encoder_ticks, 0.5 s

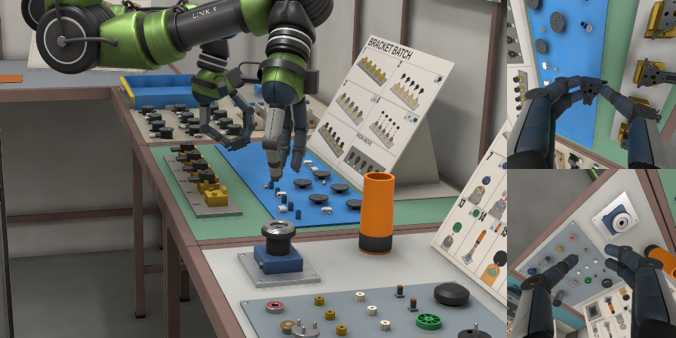R joints 29 -6 115 -42 -107 -99, 333 -441 993, 0 0 -100, 55 84 0, 38, tips 0 -28 145, 12 27 147, -12 27 147. L joints -15 -11 104 8 -109 12, 397 121 890, 37 -9 -92, -93 3 -38, 23, tips 0 21 145, 12 -21 147, -12 -17 146. Torso joints 778. Base. Camera 13 -1514 1311, 24 93 -28, 97 -25 2
2377,1975,3359,1570,832,921,38,0,-28,145,12,27,147,-12,27,147,1877,1922,3229,2141,806,2190,23,0,21,145,12,-21,147,-12,-17,146,778,0,0,2048

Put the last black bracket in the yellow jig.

2377,1975,3358,1570,831,921,38,0,-28,146,12,27,147,-12,27,147,1750,1879,3222,2538,1142,2931,8,0,9,141,12,-9,143,-12,-10,143,778,0,0,2048
